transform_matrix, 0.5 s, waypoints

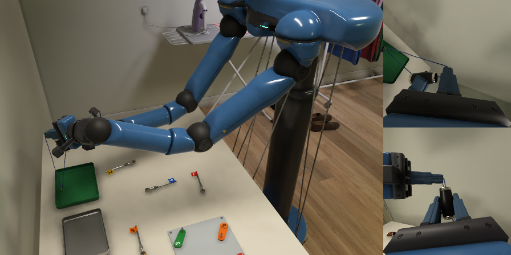R 807 31 230, 86 45 25, 49 -86 -14, 31. L 833 54 287, 65 -68 -34, 23 -24 94, 0. Base. Camera 691 1040 888, -27 -79 -55, -95 33 -1
right matrix: -0.149 0.492 0.858 0.807 -0.245 -0.859 0.450 0.031 0.958 -0.143 0.249 0.230; gripper: 0.031
left matrix: 0.726 0.233 0.647 0.833 0.688 -0.243 -0.684 0.054 -0.002 0.941 -0.337 0.287; gripper: 0.000
base: 0.000 0.000 0.000

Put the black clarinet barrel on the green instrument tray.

right matrix: -0.082 0.476 0.876 0.809 -0.227 -0.864 0.448 0.032 0.970 -0.162 0.179 0.198; gripper: 0.000
left matrix: 0.725 0.234 0.648 0.838 0.689 -0.244 -0.682 0.056 -0.001 0.941 -0.339 0.253
